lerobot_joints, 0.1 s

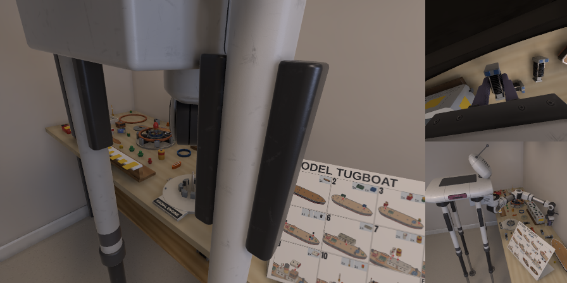R joints -41 89 101 85 89 79 143, 812 -17 87, -1 -1 -100, -13 -99 1, 27. Torso joints 668. Base. Camera -39 -220 501, 75 52 -41, 60 -80 8
{"j1.pos": -40.6, "j2.pos": 89.4, "j3.pos": 100.6, "j4.pos": 85.1, "j5.pos": 89.1, "j6.pos": 79.1, "j7.pos": 143.0, "grip.pos": 24, "t1.pos": 667.7, "forward.pos": 0.0, "left.pos": 0.0, "turn_left.pos": 0.0}

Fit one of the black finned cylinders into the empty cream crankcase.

{"j1.pos": -44.7, "j2.pos": 91.4, "j3.pos": 99.6, "j4.pos": 91.5, "j5.pos": 88.1, "j6.pos": 80.1, "j7.pos": 140.7, "grip.pos": 16, "t1.pos": 667.7, "forward.pos": 0.0, "left.pos": 0.1, "turn_left.pos": 0.0}
